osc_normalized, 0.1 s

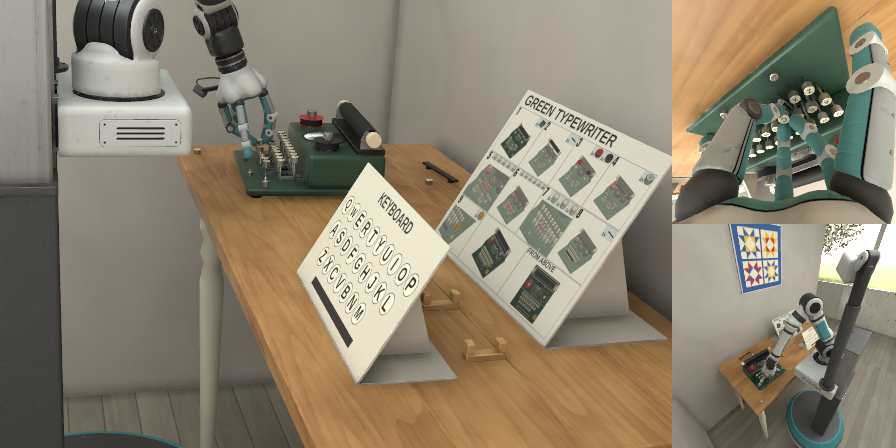R 355 306 75, 37 -3 -93, 93 -7 37, 12, tips 0 -13 146, 98 -32 140, 9 11 146, -9 12 146, -102 -34 138. Base. Camera -42 -1616 580, 27 91 -33, 96 -26 7

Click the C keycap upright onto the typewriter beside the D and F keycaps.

[-0.001, 0.000, -0.005, 0.000, 0.000, 0.000, 1.00, 0.000, 0.000, 0.000, 0.000, 0.000, 0.000, 0.000, 0.000, 0.000, 0.000, 0.000, 0.000, 0.000, 0.000, 0.000, 0.000, 0.000, 0.000]
